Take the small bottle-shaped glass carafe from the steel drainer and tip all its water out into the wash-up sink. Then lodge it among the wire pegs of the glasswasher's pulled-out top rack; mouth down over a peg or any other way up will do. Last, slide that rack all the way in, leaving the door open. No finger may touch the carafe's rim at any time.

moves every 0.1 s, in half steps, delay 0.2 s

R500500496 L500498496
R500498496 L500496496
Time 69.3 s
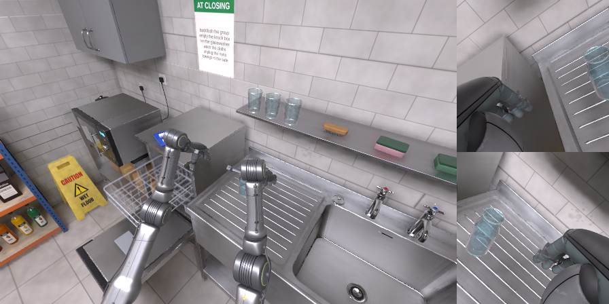C537 R533671405500600500550500587114t518487647i525624648m505625649r485625645l467623622e520681328 L466671450500600500450500413114t518513647i525376648m505376649r485375645l467377622e424685389

R500492496e500494500 L500492496e502494499
R500484496e500486500 L500484496e502488499
R500476496e501478502 L498476496e501480502
R500470496e501470502 L498468496e503470501
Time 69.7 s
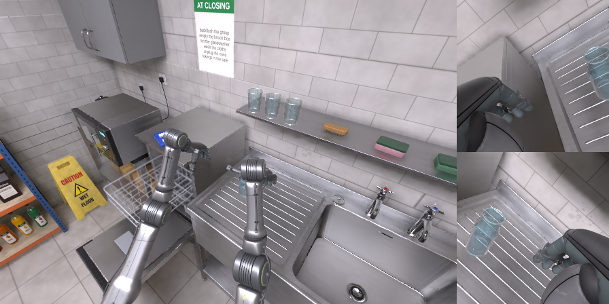C537 R533670405500600500550500587114t518487647i525624648m505625649r485625645l467623622e520681328 L466670450500600500450500413114t518513647i525376648m505376649r485375645l467377622e424684389

R500462496e501462502 L498460496e502462499
R500452496e500454500 L500452496e502452499
R500444496e497442497 L500444496e502444495
R500436496e489430489 L500436496e502432488
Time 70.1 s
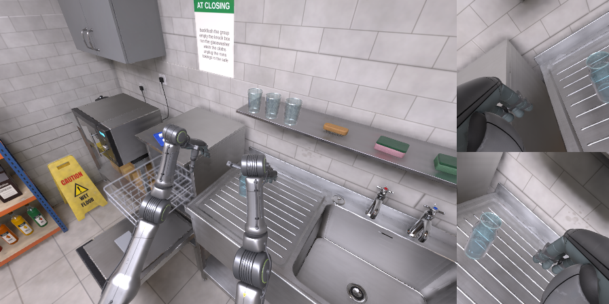C537 R533664404500600500550500587114t518487647i525624648m505625649r485625645l467623622e520674328 L466664450500600500450500413114t518513647i525376648m505376649r485375645l467377622e424678389

R500434496e485422485 L500432496e502426484
R500436496e488426488 L500436496e501430487
R500442496e494438496 L501442497e502440495
R501444497e497442497 L501444497e502442495
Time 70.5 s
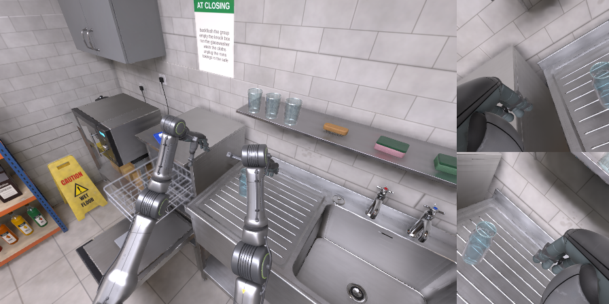C537 R533654404500600499550500587114t518487647i525624648m505625649r485625645l467623622e519665326 L466654450500600500450500413114t518513647i525376648m505376649r485375645l467377622e424669387

R501446497e497444499 L501444497e501444497
R498444496e497442497 L500442496e501442497
R500442494e497444499 L498442494e501444497
R500446496e502450504 L498446496e501448502
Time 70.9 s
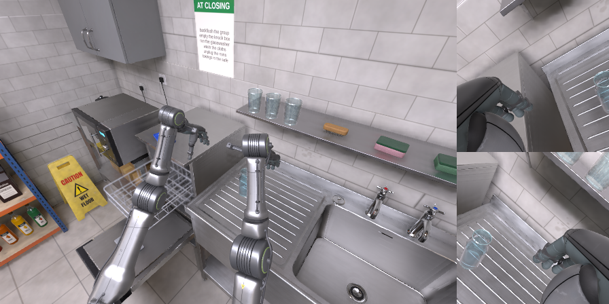C537 R533645405500600499550500587114t518487647i525624648m505625649r485625645l467623622e518655325 L466645450500600500450500413114t518513647i525376648m505376649r485375645l467377622e424659386

R500446496e501448502 L498446496e502446499
R500448496e502450504 L501448497e503450501
R500444496e497442497 L500444496e503444497
R500446494e501446502 L500444494e502446499
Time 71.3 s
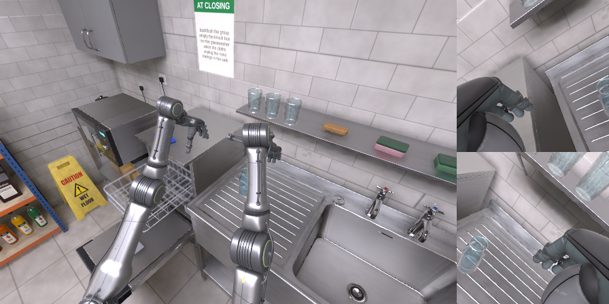C537 R533636405500600500550500587114t518487647i525624648m505625649r485625645l467623622e518645325 L466636450500600500450500413114t518513647i525376648m505376649r485375645l467377622e424649386

R500446494e501448502 L500444494e503448501
R500446496e500446500 L500444496e501444497
R500446496e500446500 L501446497e502446499
R500446496e501448502 L500446496e502446499
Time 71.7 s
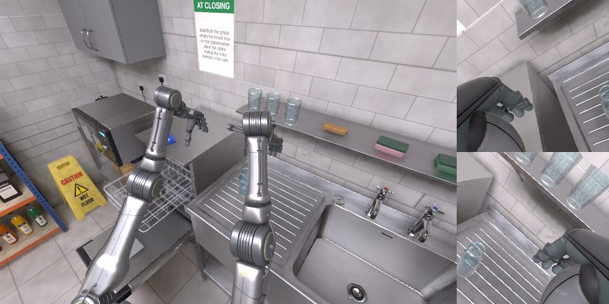C537 R533625405500600500550500587114t518487647i525624648m505625649r485625645l467623622e518634325 L466626450500600500450500413114t518513647i525376648m505376649r485375645l467377622e424638387

R500444494e497444499 L500442494e501444497
R500446496e500446500 L500444494e502444499
R500446496e501448502 L500444496e502446499
R500444494e501448502 L500444496e502446499
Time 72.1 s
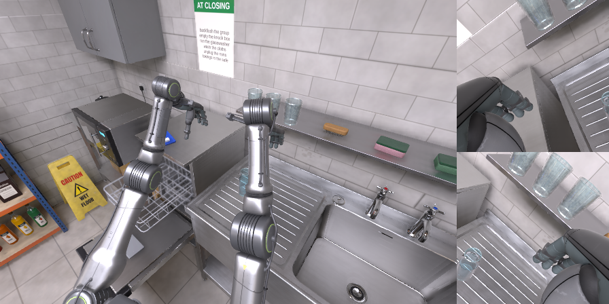C537 R533617405500600500550500587114t518487647i525624648m505625649r485625645l467623622e518627325 L466617450500600500450500413114t518513647i525376648m505376649r485375645l467377622e424631387

R500444496e497442499 L500442496e501442497
R500442494e496438495 L500440496e502438495
R500444494e501446502 L500442494e502444499
R500442494e497440497 L500440494e503440497
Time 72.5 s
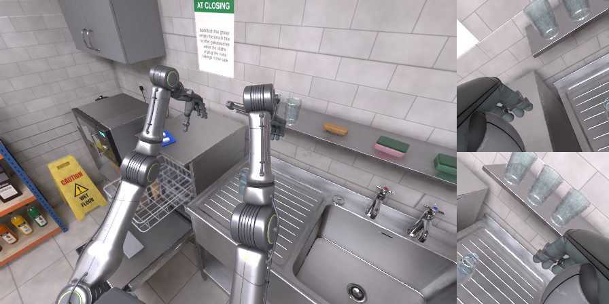C537 R533608405500600500550500587114t518487647i525624648m505625649r485625645l467623622e518618325 L466608450500600500450500413114t518513647i525376648m505376649r485375645l467377622e424622387

R502444495e497442499 L500442496e501442497
R500444496e497442499 L500444496e501442497
R500446494e503448503 L500446494e503448501
R500444494e500446500 L500444494e502446499
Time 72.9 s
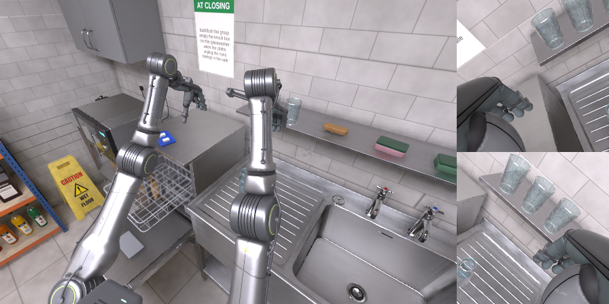C537 R533597405500600500550500587114t518487647i525624648m505625649r485625645l467623622e518606325 L466597450500600500450500413114t518513647i525376648m505376649r485375645l467377622e424610386

R500444494e500444500 L500444496e501444497
R500444494e500446500 L500444496e502444499
R500444494e501446502 L500444494e502444499
R501444493e500444500 L500442494e501442497
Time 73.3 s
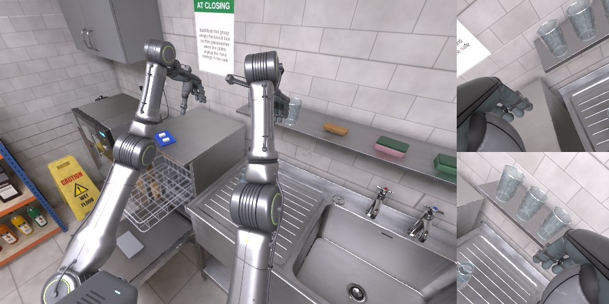C537 R533588405500600500550500587114t518487647i525624648m505625649r485625645l467623622e518597325 L466588450500600500450500413114t518513647i525376648m505376649r485375645l467377622e424601387

R502446495e500444500 L500444496e501442497
R501446493e501448502 L500444496e502444499
R500450494e508458508 L500448494e502454506
R500456494e516470517 L500456494e504466514
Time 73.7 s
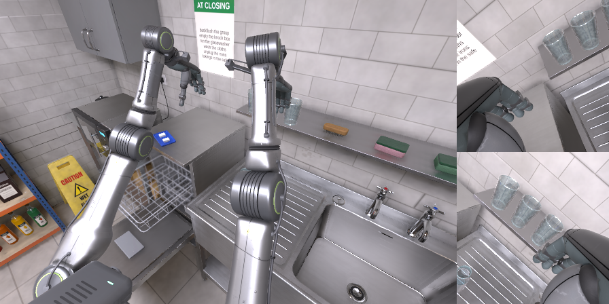C537 R533579405500600500550500587114t518487647i525624648m505625649r485625645l467623622e518590326 L466580450500600500450500413114t518513647i525376648m505376649r485375645l467377622e424594387

R500466496e513476514 L498464496e503472512
R500474496e505478507 L499472498e502476506
R500482496e500480500 L498480496e502480499
Re497486497 Le502486495
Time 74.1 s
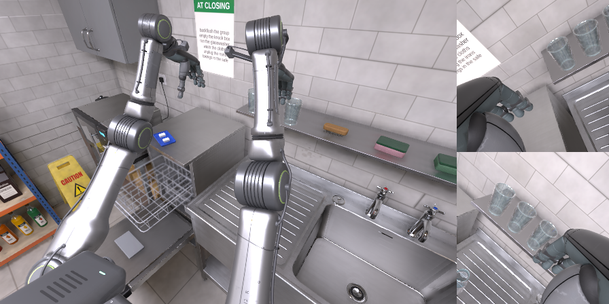C537 R533572405500600500550500587114t518487647i525624648m505625649r485625645l467623622e520584328 L466573450500600500450500413114t518513647i525376648m505376649r485375645l467377622e424587389

hold
hold
hold
hold
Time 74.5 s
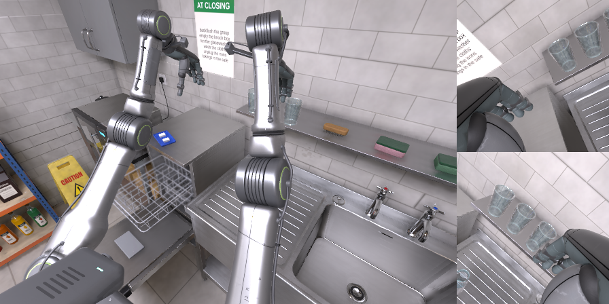C537 R533571405500600500550500587114t518487647i525624648m505625649r485625645l467623622e521582328 L466571450500600500450500413114t518513647i525376648m505376649r485375645l467377622e424585389

R506514504502500506500t500503501i500497501m500497500r500497500l500498501
R511534517503502512500t500505501i500495501m500495500r500495500l500497502
R522566536504502520500m500495500r500495500
R530592555505504528500t500503501i500499500m500499500r500496500l500497501
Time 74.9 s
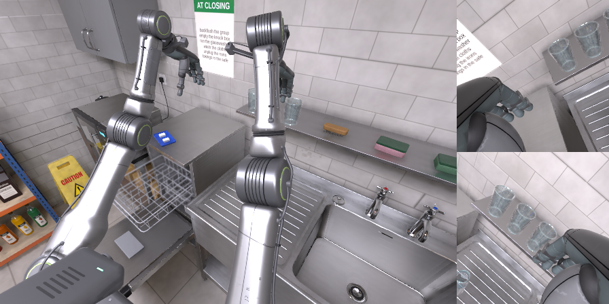C537 R533572406498600501550501587113t518490648i525621649m505622649r485622645l467621623e522584329 L466571450500600500450500413114t518513647i525376648m505376649r485375645l467377622e424585389

R533610562506504534500t500509502i500496501m500498500r500498500 L503500497
R531618563507504536500t500501500i500499500m500499500
R525622554508504534500t500504500i500498500m500498500
R519624544508504534500t500508501i500497500m500497500
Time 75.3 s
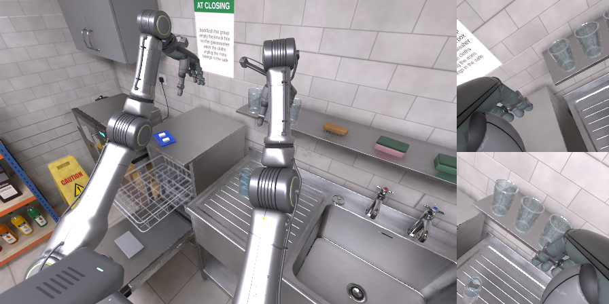C537 R537587415483599503551506586104t518497649i525617650m505619649r485618645l467615626e529594334 L466571450500600500450500413114t518513647i525376648m505376649r485375645l467377622e424585389

R513628536507506532500t500497499i500501499m500499500
R509630527506506530500
R503634518506504526500
R499638509506504526500
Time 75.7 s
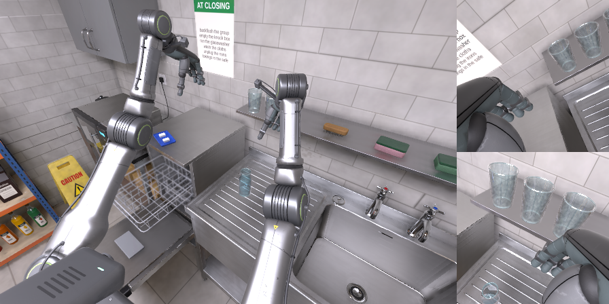C537 R539611424463593509552513585103t518496649i525617649m505617649r485618645l468614627e542621340 L466571450500600500450500413114t518513647i525376648m505376649r485375645l467377622e424585389

R497640503507504523500
R496640502507504523500
R498640505509504522500
R501638508513504521500
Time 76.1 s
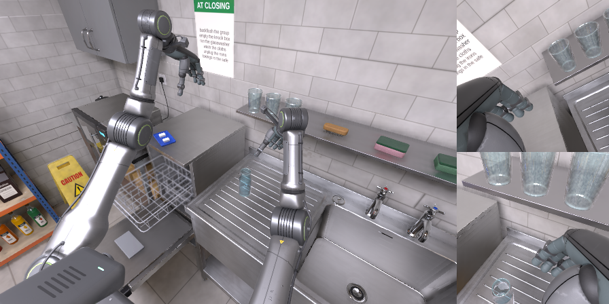C537 R539634427452586514552516584106t518494648i525618649m505617649r485618645l468614627e549648341 L466571450500600500450500413114t518513647i525376648m505376649r485375645l467377622e424585389

R506638515516504522500
R512638519519504520500
R515638526521504519500
R519636529526506520500
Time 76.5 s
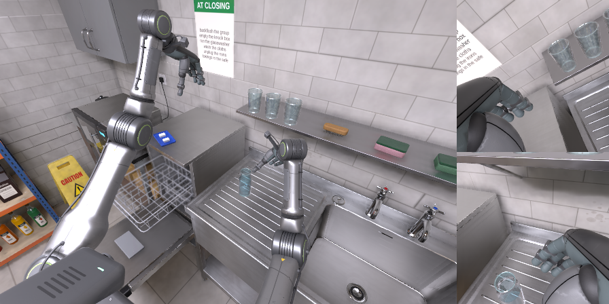C537 R539657430442578522552515584106t518494648i525618649m505617649r485618645l468614627e552674337 L466571450500600500450500413114t518513647i525376648m505376649r485375645l467377622e424585389

R520636533527506519500
R524636536529506518500
R524634537529506518500
R524630536527506517500
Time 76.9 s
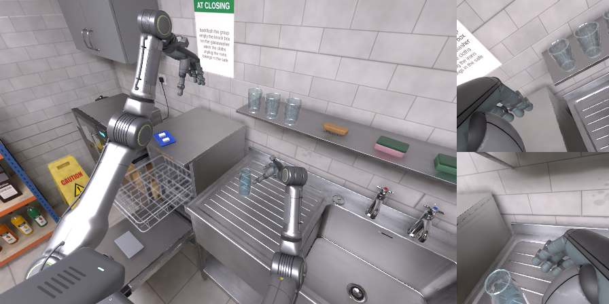C537 R542680436435568535553508584106t518494648i525618649m505617649r485618645l468614627e551696329 L466571450500600500450500413114t518513647i525376648m505376649r485375645l467377622e424585389

R521606528523506514500
R515578520517506510500
R508542509
R502518504
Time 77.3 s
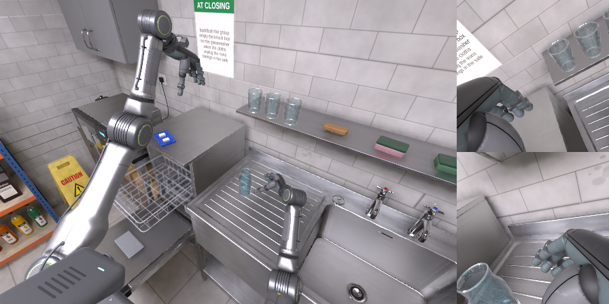C537 R545697442431557544554502584106t518494648i525618649m505617649r485618645l468614627e549707323 L466571450500600500450500413114t518513647i525376648m505376649r485375645l467377622e424585389

R500504500
hold
hold
hold
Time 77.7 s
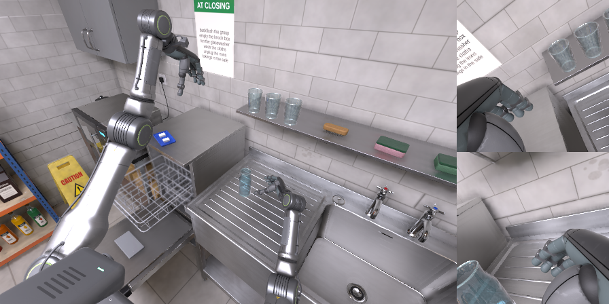C537 R546701443430555547556500583106t518494648i525618649m505617649r485618645l468614627e548710321 L466571450500600500450500413114t518513647i525376648m505376649r485375645l467377622e424585389

hold
R498496496
R498494494
R498494494
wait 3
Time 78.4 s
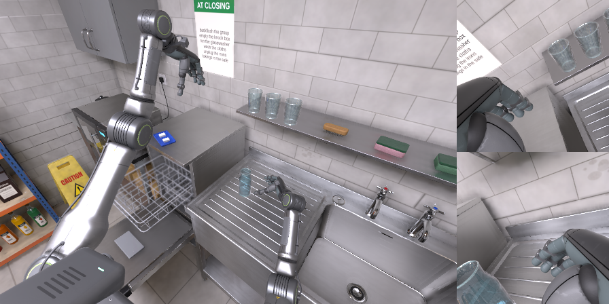C537 R546701443430555547556500583106t518494648i525618649m505617649r485618645l468614627e548710321 L466571450500600500450500413114t518513647i525376648m505376649r485375645l467377622e424585389

R481502510t500503500i500496500m500497500r500497500l500495502
R458508524t500505500i500494500m500495500r500495500l500494503
R432516540t500505500i500494500m500495500r500495500l500494502
R417520550t500505500i500494500m500495500r500495500l499495501
R413522552t500505500i500494500m500495500r500495500l500494500
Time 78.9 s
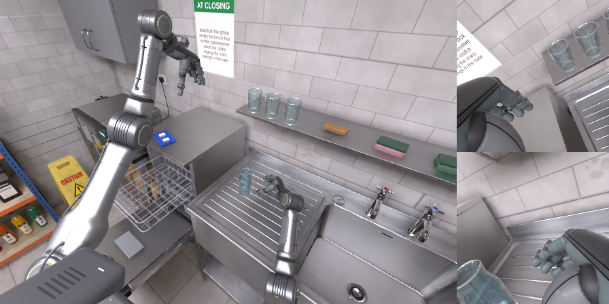C537 R542702445430555546556500583098t518498648i525613649m505614649r485615645l468608629e544710324 L466571450500600500450500413114t518513647i525376648m505376649r485375645l467377622e424585389

R421518549t500505500i500494500m500495500r500495500l500495500
R439514536t500505500i500494500m500495500r500495500l500495500
R459510522t500505500i500494500m500495500r500495500l500495500
R478504509t500505500i500494500m500495500r500495500l500495500
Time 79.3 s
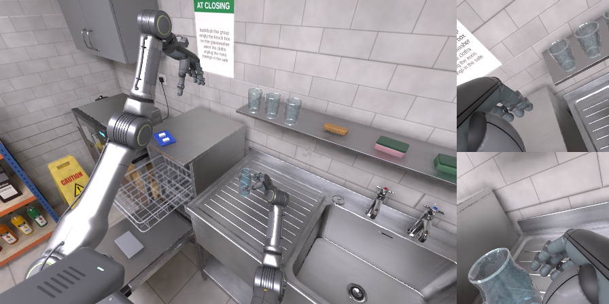C537 R530705453430555546555500583086t518503648i525606649m505608649r485609645l468601630e536709328 L466571450500600500450500413114t518513647i525376648m505376649r485375645l467377622e424585389

Rt500504500i500494500m500495500r500495500l500495500
Rt500504500i500500501m500495500r500495500l500495500
Rt500504500i500501500m500495500r500495500l500495500
Rt500505500m500495500r500495500l500495500
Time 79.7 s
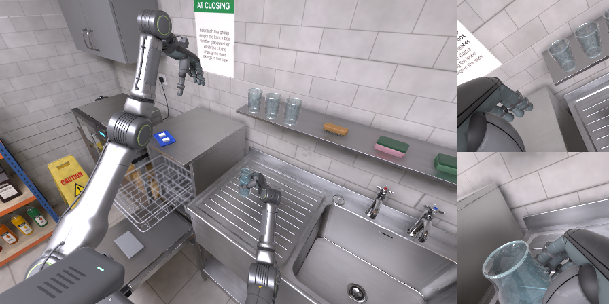C537 R524707457430555546556500583072t518510648i525599649m505601649r485602645l467594630e532708330 L466571450500600500450500413114t518513647i525376648m505376649r485375645l467377622e424585389

Rt500505500m500495500r500495500l500495500
Rt500505500m499500500r500495500l500495500
Rt500505500i500496501m500499500r500497500l500508500
Rt501517498i500491500m500496499
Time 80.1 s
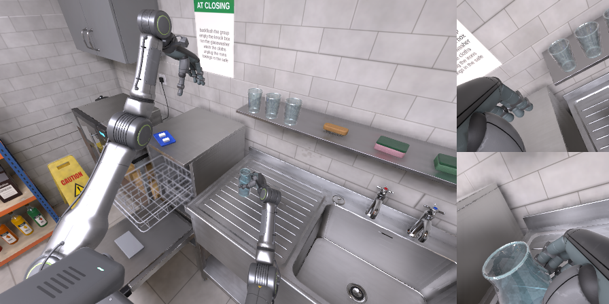C537 R524707457430555547556500583067t518514648i525600649m505597649r485596645l467587630e532709330 L466571450500600500450500413114t518513647i525376648m505376649r485375645l467377622e424585389

Rt501527496i500486499m500492499r500497500
Rt502529495i500487498m500492498
Rt501530495i499484498m500489498r500496499l500499500
Rl500497500
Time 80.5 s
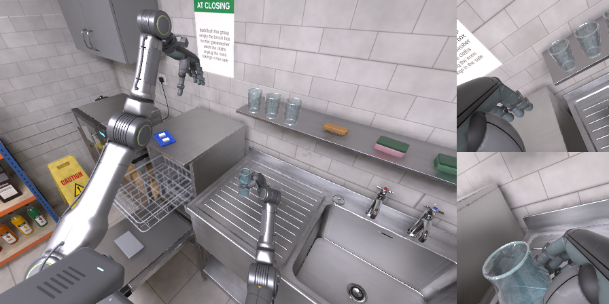C537 R524707457431555547556500583064t518516648i525597649m505597649r485595645l467595630e531709330 L466571450500600500450500413114t518513647i525376648m505376649r485375645l467377622e424585389

hold
hold
hold
R501498497
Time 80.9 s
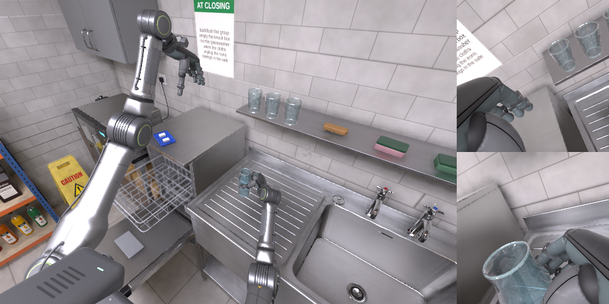C537 R524707457431555547556500583063t518516648i525597649m504596649r485595644l467593630e531709330 L466571450500600500450500413114t518513647i525376648m505376649r485375645l467377622e424585389

R503498497
hold
hold
hold
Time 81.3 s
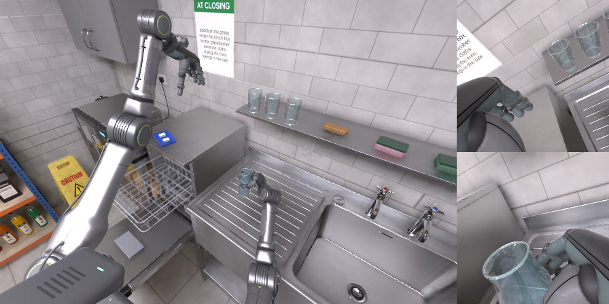C537 R524707457431555547556500583063t518516648i525597649m504596649r485595644l467593630e532709330 L466571450500600500450500413114t518513647i525376648m505376649r485375645l467377622e424585389

R502488495
R505474491
R512452482501500502500
R520434470500502506500
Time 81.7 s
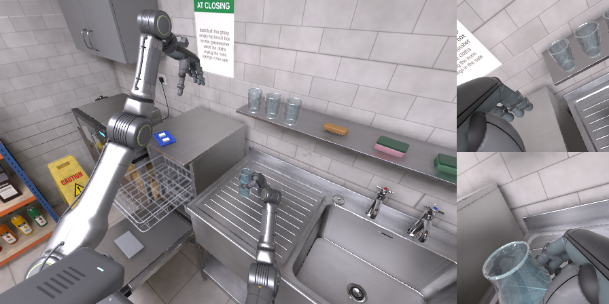C537 R525706456431555547556500583063t518516648i524597649m504596649r485595644l467593630e532709330 L466571450500600500450500413114t518513647i525376648m505376649r485375645l467377622e424585389

R533434449499506513500
R548448430495510519500
R565470412495514528500
R576488396492516534500
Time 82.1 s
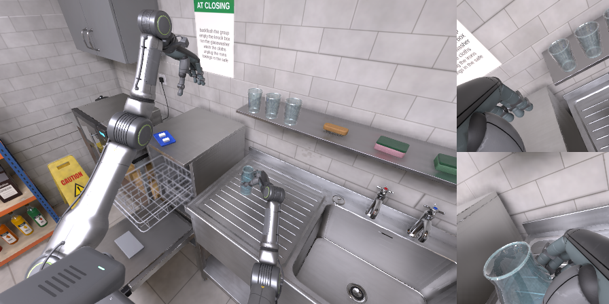C537 R528698453430553548557502582063t518516648i524597649m504596649r485595644l467593630e535708329 L466571450500600500450500413114t518513647i525376648m505376649r485375645l467377622e424585389

R583498387492518538500
R585502384493520540500
R585504382491520541500
R583504383491520541500
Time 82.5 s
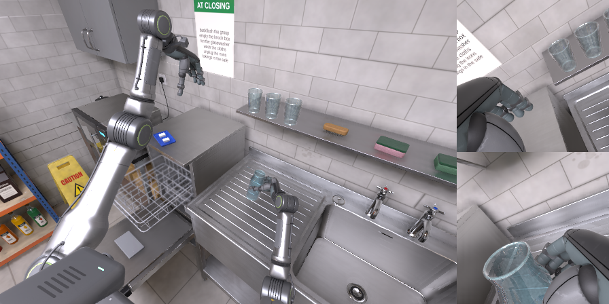C537 R539695438426542553563516576063t517516648i524597649m504596649r485595644l467593630e545716319 L466571450500600500450500413114t518513647i525376648m505376649r485375645l467377622e424585389

R583504383491518541500
R583504383491518541500
R583504383492520543500
R583504383492520543500
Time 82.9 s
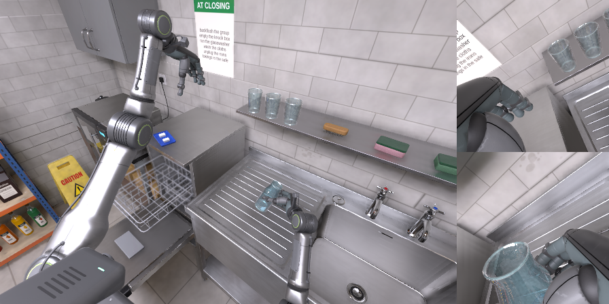C537 R553695419425528560566534567063t517516648i524597649m504596649r485595644l467593630e557724302 L466571450500600500450500413114t518513647i525376648m505376649r485375645l467377622e424585389

R580504381493520540500
R580504381493520540500
R581504383491520541500
R581504383491520541500
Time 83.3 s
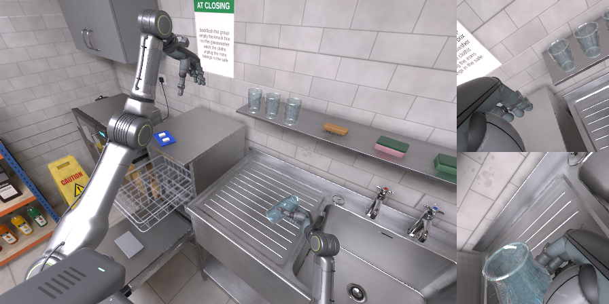C537 R567695400428513568564552557063t517516648i524597649m504596649r485595644l467593630e570726281 L467571450500600500450500413114t518513647i525376648m505376649r485375645l467377622e424585389

R579502384491520541500
R578502387493520540500
R569502397494518542500
R560504410496516541500
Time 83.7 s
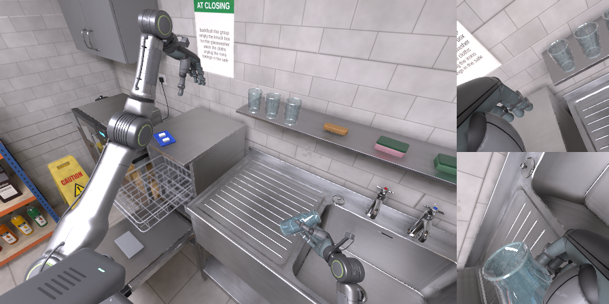C537 R582696381435501576556569546063t517516648i524597649m504596649r485595644l467593630e582723256 L467571450500600500450500413114t518513647i525376648m505376649r485375645l467377622e424585389

R544506434496512543500
R529508455499508544500
R514508477503504544500
R506508489505502543500
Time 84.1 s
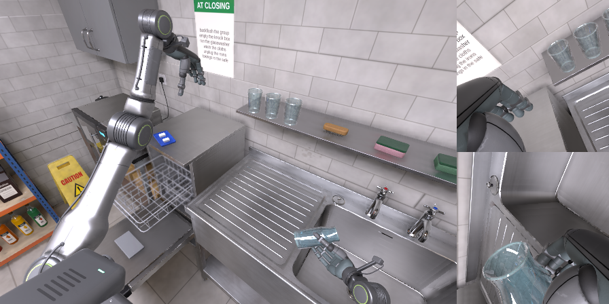C537 R594697365445488583539584538063t517516648i524597649m504596649r485595644l467593630e588715233 L467571449500600500450500413114t518513647i525376648m505376649r485375645l467377622e424585389

R503504497506500541500
R504500498506500539500
R502494499505498537500
R501494497505500537500
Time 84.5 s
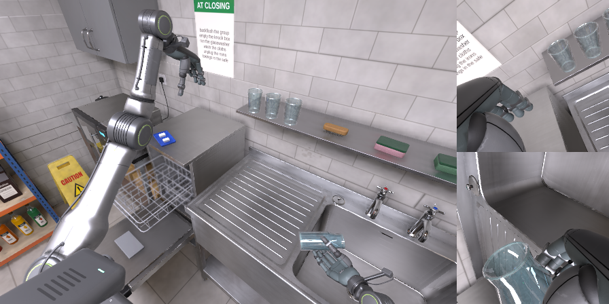C537 R596698363452472583518590540063t517516648i524597649m504596649r485595644l467593630e587717231 L467571450500600500450500413114t518513647i525376648m505376649r485375645l467377622e424585389

R503492497505500537500t503531494i500484498
R506492498505500537500
R506490498505500537500
R506488500505500537500
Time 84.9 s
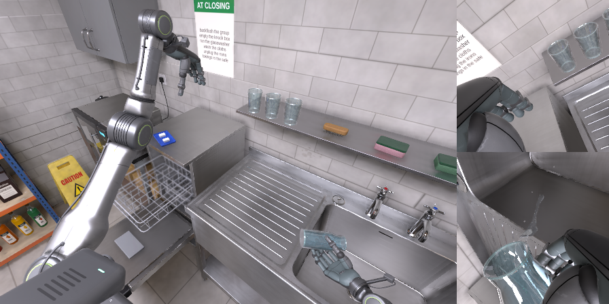C537 R597697362458462582501590543063t517516648i524597649m504596649r485595644l467593630e586718231 L467571450500600500450500413114t518513647i525376648m505376649r485375645l467377622e424585389

R508488499505500537500
R510488498505500537500
R510488498505500537500
R512488497506500539500
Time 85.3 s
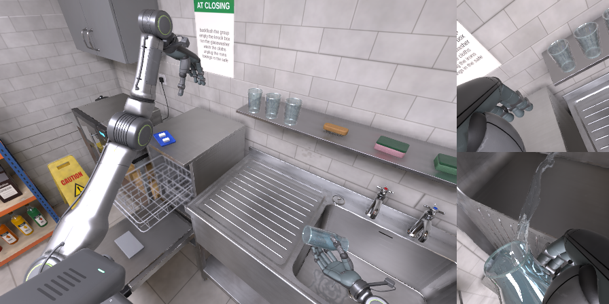C537 R599695362467451581481587545063t518516648i525597649m504597649r485595644l467593630e585719231 L467571450500600500450500413114t518513647i525376648m505376649r485375645l467377622e424585389

R512488497506500539500
R514488496505500537500
R514488496505500537500
R514486496505500537500
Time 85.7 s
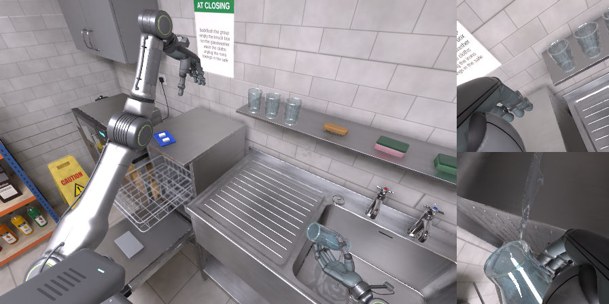C537 R603694362481442579460578548063t519516648i525597649m504596649r485595644l467593630e584721232 L467571450500600500450500413114t518513647i525376648m505376649r485375645l467377622e424585389

R514488496506500534500
R512488497504500531500
R507490497504500524500
R504492498503500516500
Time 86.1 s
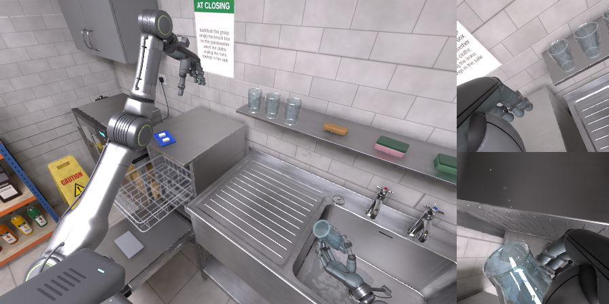C537 R606692361494437578445567550063t519516648i525597649m504596649r485595644l467593630e583722232 L467571450500600500450500413114t518513647i525376648m505376649r485375645l467377622e424585389

hold
R497494499502500504500
hold
R497496499
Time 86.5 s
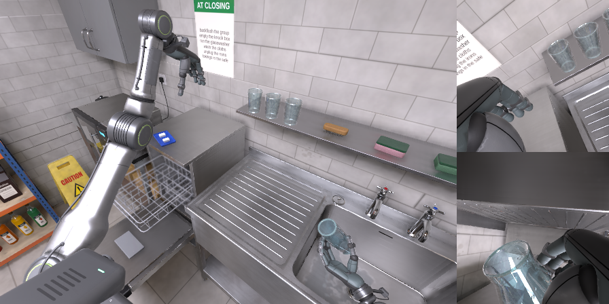C537 R608691361499436577439561550063t519516648i525597649m504596649r485595644l467593630e583722232 L467571450500600500450500413114t518513647i525376648m505376649r485375645l467377622e424585389

hold
hold
hold
hold
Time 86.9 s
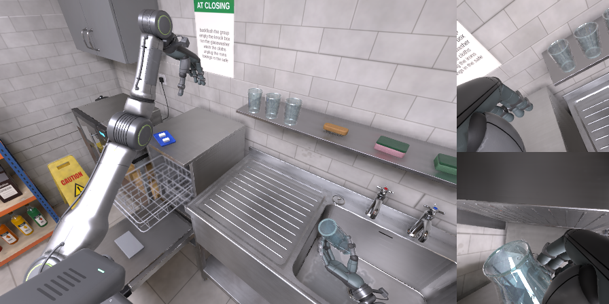C537 R608691361500436577438561550063t519516648i525597649m504596649r485595644l467593630e583723232 L467571450500600500450500413114t518513647i525376648m505376649r485375645l467377622e424585389

hold
R494494500
R492494501
hold
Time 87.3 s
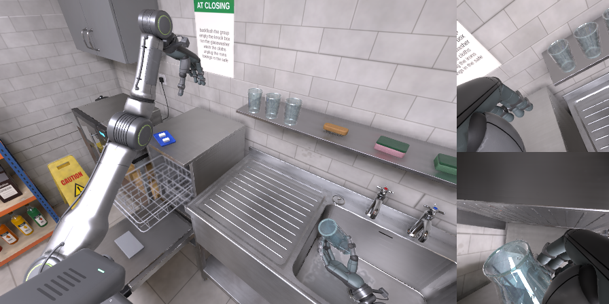C537 R608691361500436577438561550063t519516648i525597649m504596649r485595644l467593630e583723232 L467571450500600500450500413114t518513647i525376648m505376649r485375645l467377622e424585389

Rt500530494l500499500
hold
hold
R497494499 L495498498
